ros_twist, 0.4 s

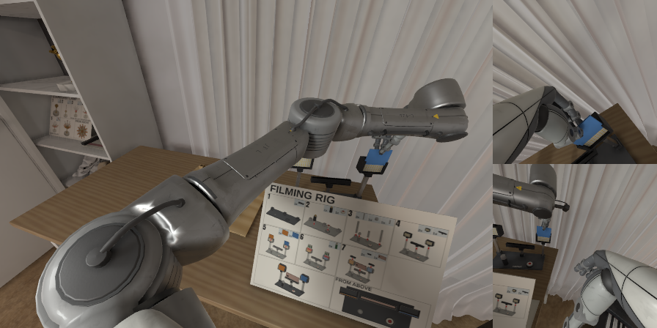R 649 -147 320, -10 28 -95, 98 21 -4, 104, tips 9 -10 133, 25 112 135, 7 113 135, -11 113 131. L 869 161 264, -5 12 -99, -80 -59 -3, 0, tips 17 -43 134, 26 -58 135, 7 -57 135, -11 -47 60. Base. Head 46 33. Camera 124 68 586, 58 61 -55, 72 -69 0

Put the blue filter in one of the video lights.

right_twist: {linear: {x: 0.000, y: 0.000, z: 0.000}, angular: {x: 0.00, y: 0.00, z: 0.00}}
right_gripper: {position: 0.104}
right_thumb: {thumb_x: 0.000, thumb_y: 0.000, thumb_z: 0.000}
right_index: {index_x: 0.000, index_y: 0.000, index_z: 0.000}
right_middle: {middle_x: 0.000, middle_y: 0.000, middle_z: 0.000}
right_ring: {ring_x: 0.000, ring_y: 0.000, ring_z: 0.000}
left_twist: {linear: {x: 0.000, y: 0.000, z: -0.069}, angular: {x: 0.00, y: 0.00, z: -0.02}}
left_gripper: {position: 0.000}
left_thumb: {thumb_x: 0.000, thumb_y: 0.000, thumb_z: 0.000}
left_index: {index_x: 0.000, index_y: 0.000, index_z: 0.000}
left_middle: {middle_x: 0.000, middle_y: 0.000, middle_z: 0.000}
left_ring: {ring_x: 0.000, ring_y: 0.000, ring_z: 0.000}
cmd_vel: {linear: {x: 0.000, y: 0.000}, angular: {z: 0.000}}
head: {pan: 0.00, tilt: 0.00}
